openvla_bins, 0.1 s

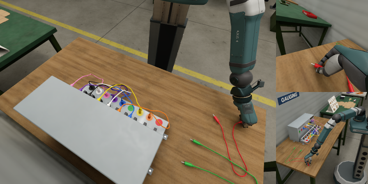R 505 141 634, 35 52 78, 1 83 -55, 3, tips 14 32 125, 16 56 126, 7 44 71. Camera 1447, -1 -55 -83

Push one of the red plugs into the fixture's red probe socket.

128 128 128 128 143 131 0 128 128 128 128 128 128 128 128 128
